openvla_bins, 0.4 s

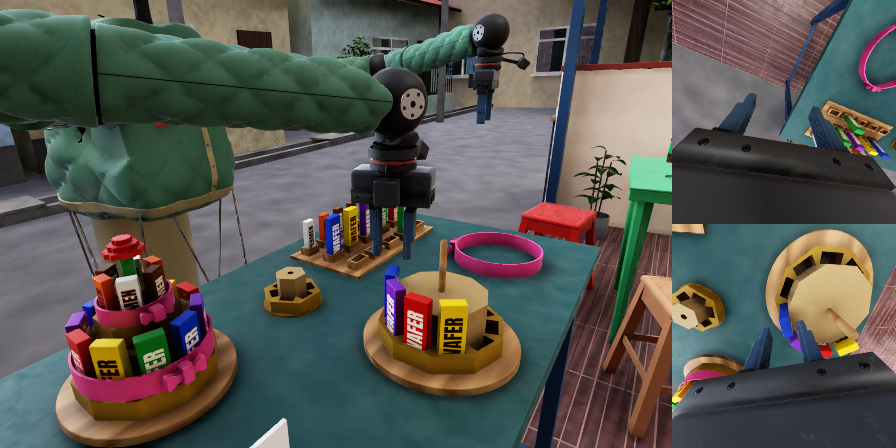R 84 36 612, 4 94 34, 93 9 -35, 35. L 398 -287 1108, 4 94 34, -48 32 -82, 74. Base. Camera 391, -4 -94 -34

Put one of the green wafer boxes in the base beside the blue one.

139 106 175 128 138 131 81 128 128 128 128 128 128 172 128 128 128
